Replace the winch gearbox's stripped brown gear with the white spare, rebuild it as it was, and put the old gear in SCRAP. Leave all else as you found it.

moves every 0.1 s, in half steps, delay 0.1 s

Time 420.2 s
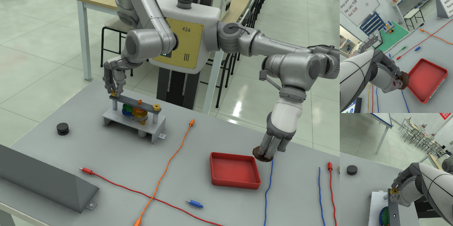C537 R467632443499600499435500576016t516534634i526567636m507567635r489547560e465545501 L578631388500600500537500593009t516464634i526437636m507439636r489454563e647601475

R501498502500498497500t500505498i499497499m500499499
R501496502500494497500t500500499i500501500m500501500
R500496503502476499500t500499500
R500496503502454499500i500501500m500501500
R501498504502426499500t500499500i500501500m500501500
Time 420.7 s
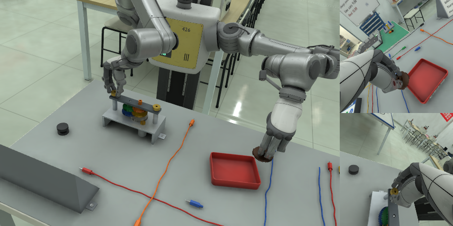C537 R467631443499600499430500571020t516532634i525568636m507568635r489547560e464544502 L578631388500600500537500593009t516464634i526437636m507439636r489454563e647601475

R501498504500402500500t500498500i500503500m500503500e480464539
R502498506500390500500t499496500i500505500m500505500r500499503
R502498506500388500500i500504500m500503500r500499505
R501500504502388499500t500498500r500499506e430470550
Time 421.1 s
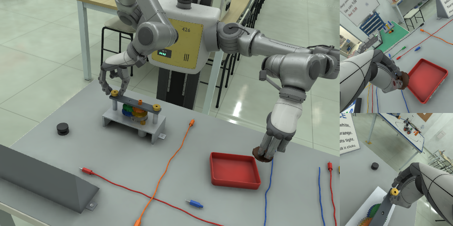C537 R467631443499600500401499515025t515530634i525571636m507571635r489547561e459537510 L578631388500600500537500593009t516464634i526437636m507439636r489454563e647601475

R498500504500386497500r500499506
R499500506500386497500r500498505
R499500506500388497500t500501500i500499500r500498504e362524538
R498500504499388498500
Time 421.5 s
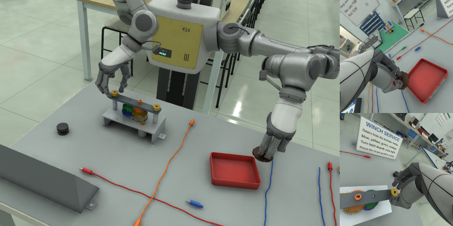C537 R467631443499600500421500438029t515528634i525573636m507573635r489545569e442532520 L578631388500600500537500593009t516464634i526437636m507439636r489454563e647602475

R497500502499388498500
R498500504500388497500
R497498502500388497500e412544537
R494498502500400497500
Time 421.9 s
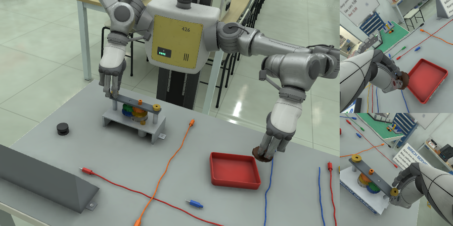C537 R468631444499600501490500401027t515529634i525572636m507573635r489543571e415541528 L578631388500600500537500593009t516464634i526437636m507439636r489454563e647601475

R496498501500416497500e467524510
R496498498499424498500e453552492
R499498498499422498500e429594475
R497500500502420499500e422624460
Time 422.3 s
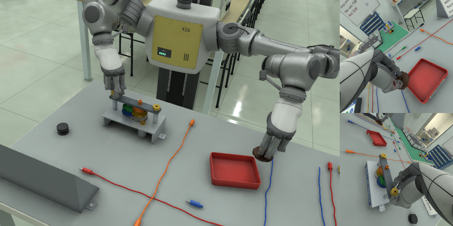C537 R467631444499600500546501411027t515529634i525572636m507573635r489544571e405548531 L578631388500600500537500593009t516464634i526437636m507439636r489454563e647602475

R494500502502414499500
R497498502502402499500
R501498504502392499500
R502500503504386499500
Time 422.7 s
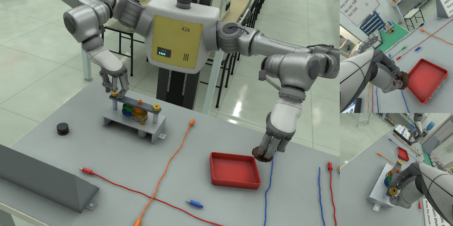C537 R466631443499600499588501452027t515529634i525572636m507573635r489544571e394570522 L578631388500600500537500593009t516464634i526437636m507439636r489454563e647601475

R501500502503386500500e552560405
R501500502503386500500
R502500503503400500500e572532417
R501502504504440502500
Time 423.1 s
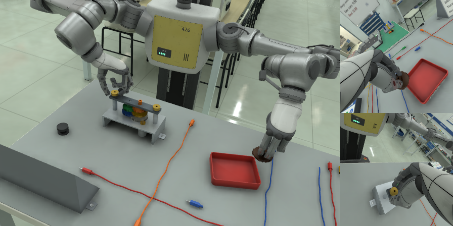C537 R467631443500600498592501540027t515529634i525572636m507573635r489544571e402583505 L578631388500600500537500593009t516464634i526437636m507439636r489454563e647601475

hold
hold
hold
Rt500502500i500496500m500498500
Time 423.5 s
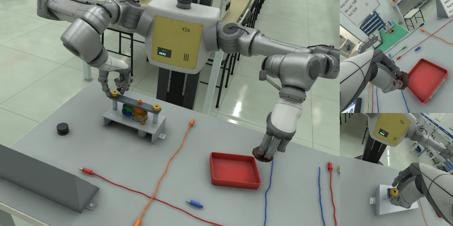C537 R467632443500600500578500563027t515529634i525572636m507573635r489544571e407584499 L578631388500600500537500593009t516464634i526437636m507439636r489454563e647601475

Rt501505500i500494500m500495500
Ri500494500m500495500
Rt501505500i500493500m500495500
Rt500499500i500498499m500495500
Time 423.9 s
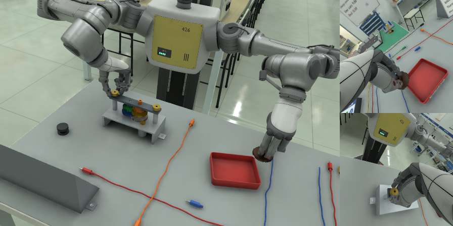C537 R467632443500600500578500563021t515531634i525568636m507569635r489544571e408584499 L578631388500600500537500593009t516464634i526437636m507439636r489454563e647601475

Rm500495500
Rt501505499i499495499m500499500
Rt501513497i499492498m500498498r500500499
Rt502517496i499490498m500495497r500500497
